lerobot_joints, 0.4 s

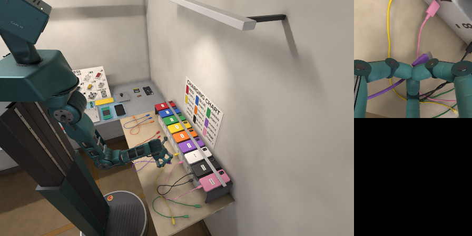R joints -6 2 109 35 -106 71, 434 92 102, 36 0 -93, 47 -86 18, 0, tips 0 -9 137, 5 3 135, -8 5 137. Torso joints 822. Base. Camera 445 -524 1016, 5 74 -67, 100 -4 3
{"j1.pos": -5.8, "j2.pos": 2.5, "j3.pos": 109.0, "j4.pos": 35.4, "j5.pos": -106.2, "j6.pos": 71.0, "grip.pos": 0, "thumb_x.pos": 0.0, "thumb_y.pos": -9.1, "thumb_z.pos": 137.2, "index_x.pos": 5.3, "index_y.pos": 3.1, "index_z.pos": 135.4, "middle_x.pos": -8.2, "middle_y.pos": 4.7, "middle_z.pos": 137.4, "t1.pos": 821.7, "forward.pos": 0.0, "left.pos": 0.0, "turn_left.pos": 0.0}

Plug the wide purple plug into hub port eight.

{"j1.pos": 3.7, "j2.pos": 7.8, "j3.pos": 91.0, "j4.pos": 34.6, "j5.pos": -102.3, "j6.pos": 40.7, "grip.pos": 4, "thumb_x.pos": 0.0, "thumb_y.pos": 6.9, "thumb_z.pos": 124.2, "index_x.pos": -11.7, "index_y.pos": -6.9, "index_z.pos": 118.9, "middle_x.pos": 12.3, "middle_y.pos": -7.3, "middle_z.pos": 117.8, "t1.pos": 821.7, "forward.pos": 0.1, "left.pos": 0.0, "turn_left.pos": 0.0}
